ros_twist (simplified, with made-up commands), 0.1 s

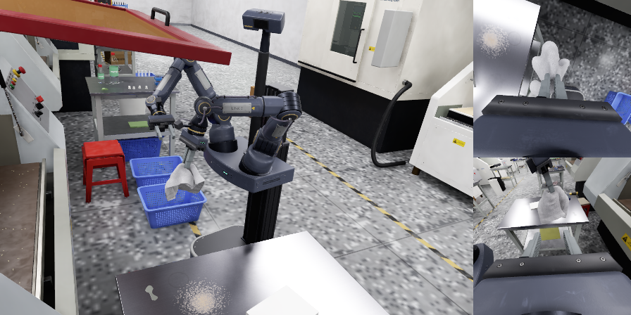R 471 6 1091, 16 93 -34, 99 -17 0, 46. L 522 275 1091, 30 2 -95, 4 -100 -1, 8. Camera 1095 1296 1686, -56 -71 -43, -81 58 9

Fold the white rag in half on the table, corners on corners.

right_twist: {linear: {x: 0.000, y: 0.001, z: 0.000}, angular: {x: 0.00, y: 0.00, z: 0.00}}
right_gripper: {position: 0.046}
left_twist: {linear: {x: 0.137, y: 0.156, z: -0.123}, angular: {x: 0.04, y: -0.24, z: 0.22}}
left_gripper: {position: 0.005}
